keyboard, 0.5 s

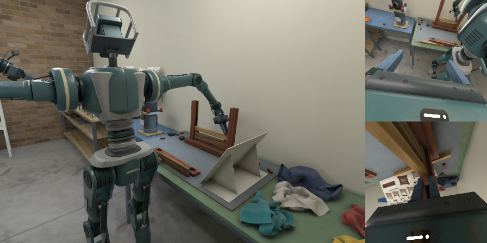R 327 429 1322, 31 80 -52, 86 0 51, 15. L -740 92 1014, 66 51 55, 63 0 -77, 110. Base. Camera 620, 1 26 96, 100 -3 0

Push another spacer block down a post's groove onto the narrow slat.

R> a2 f3 s11 q11 x14
